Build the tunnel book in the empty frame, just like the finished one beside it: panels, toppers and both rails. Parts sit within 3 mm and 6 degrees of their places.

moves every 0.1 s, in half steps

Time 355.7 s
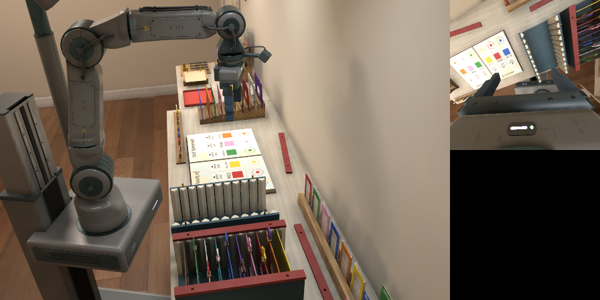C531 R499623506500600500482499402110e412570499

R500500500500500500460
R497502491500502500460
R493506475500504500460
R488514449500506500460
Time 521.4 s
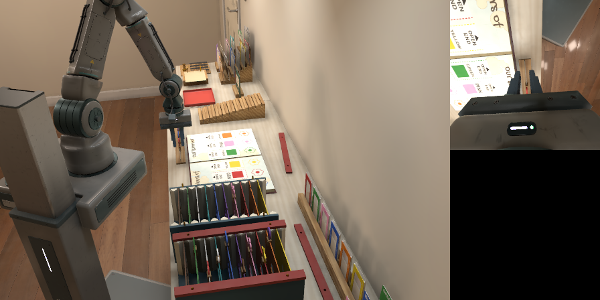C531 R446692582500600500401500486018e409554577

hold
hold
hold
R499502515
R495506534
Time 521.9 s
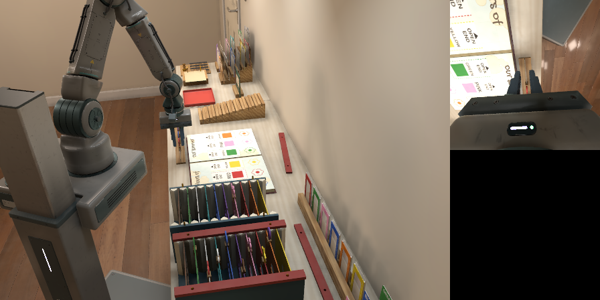C531 R446692584500600500401500486018e409554578

R491510558
R489516574
R490526565
R493534545
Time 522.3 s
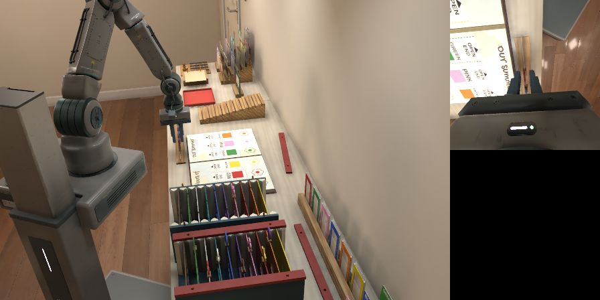C531 R444697597500600499401500486018e404560586

R498534524
R500530511
R500518500
hold
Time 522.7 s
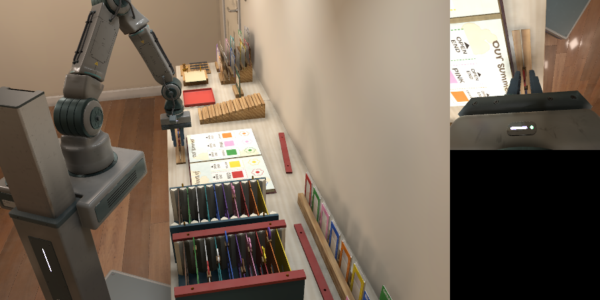C531 R444702599500600500401500486018e407564590

R500500500
hold
R500500500500500500482
hold
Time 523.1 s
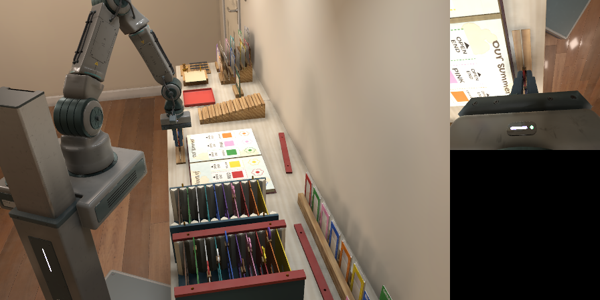C531 R444702599500600500401500486002e407564590

hold
hold
hold
hold
R498484501
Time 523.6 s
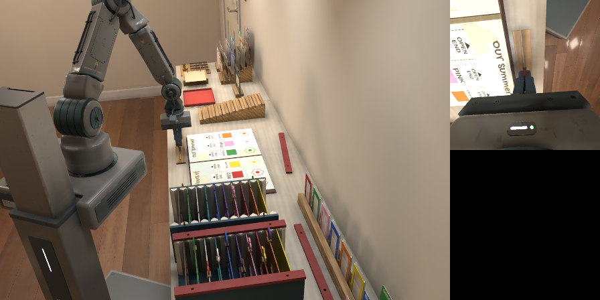C531 R444702599500600500401500486001e407564590

R499464498
R502438487
R506420475
R509408461
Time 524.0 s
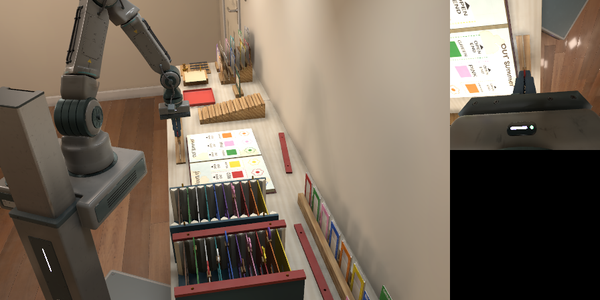C531 R444687596500600500401500486001e400556583

R511406449
R516406443
R521410439
R534422435
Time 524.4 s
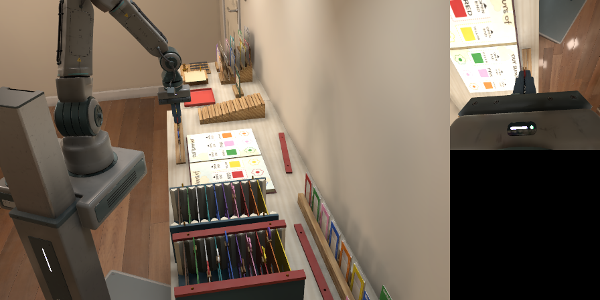C531 R448668583500600500401500486001e394544565

R551438430
R570462428
R580482428
R586494431
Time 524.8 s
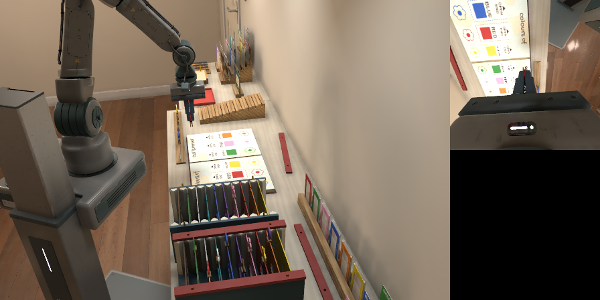C531 R463660568500600500401500486001e398542557

R586498431
R581500424
R574500416
R558500409
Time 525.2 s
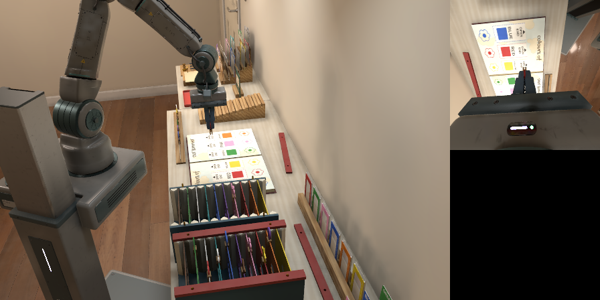C531 R480660551499600500401500486001e412546559

R545500401
R528500394499502498500
R509500390
R494500389
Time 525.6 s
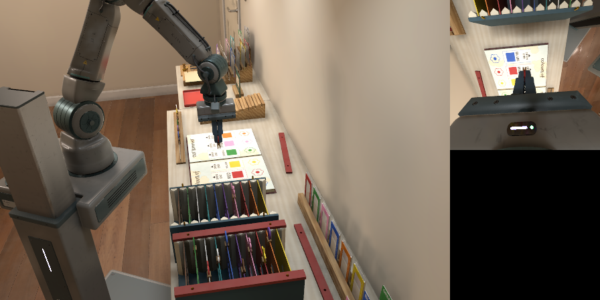C531 R485660529500600500401500487001e421547553

R484500391
R478500391
R474500392
R474500392
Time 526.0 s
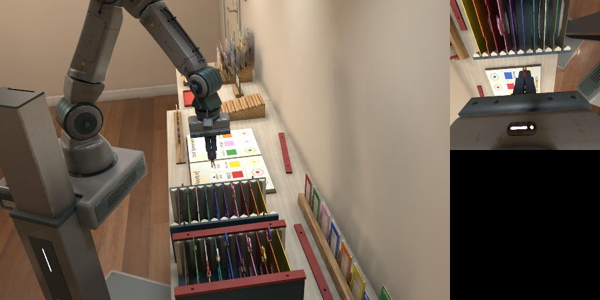C531 R481660508500600500401500487001e424546544

R474500392
R474500392499502503500
R474500392
R476498394
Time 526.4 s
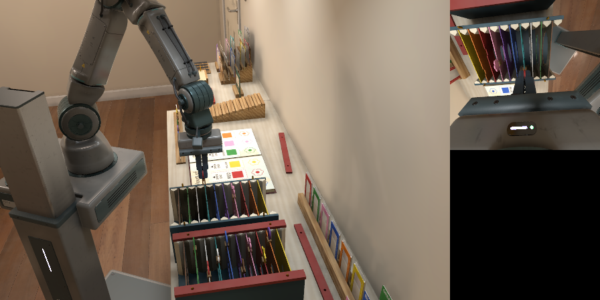C531 R475660482499600500401499488001e430547534

R477500400
R482506428
R489510459
R496506484
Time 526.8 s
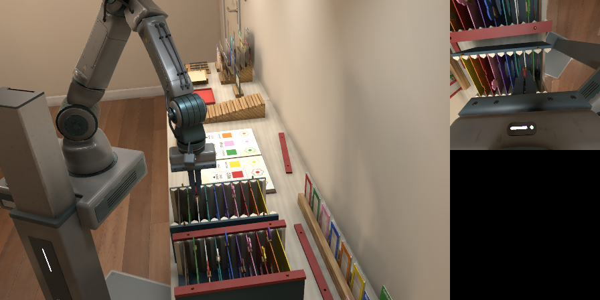C531 R472662468499600500401499488001e435549526

R498502494
hold
hold
R501500502
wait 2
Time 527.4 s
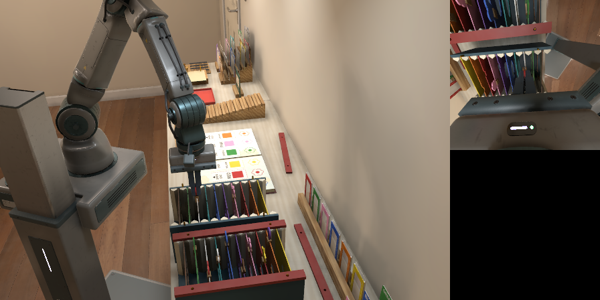C531 R472662468499600500401499488001e435549526

hold
R501514502
R501530502
R501544502e528520496
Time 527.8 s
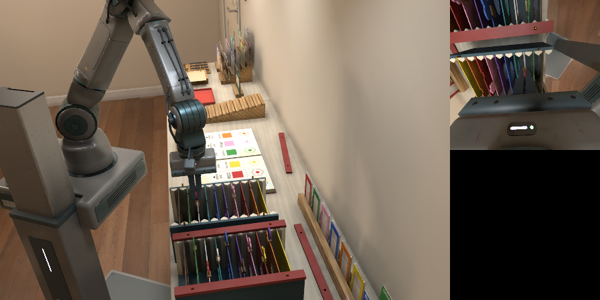C531 R472666468499600500401499488001e437550525

R500550500e531522493
R498546501e526518490
R498536501e519514489
R500528500e514512491
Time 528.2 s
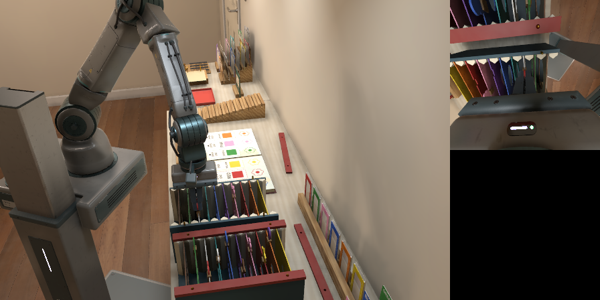C531 R472675468499600500401499488001e443555524

R500522500e512510493
R500514500
hold
hold
R500500500500500500512
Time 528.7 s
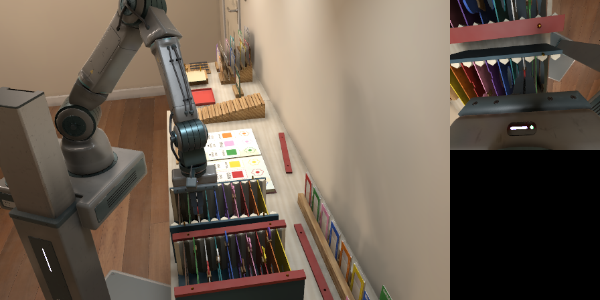C531 R472678468499600500401499488001e444556523

hold
hold
hold
hold
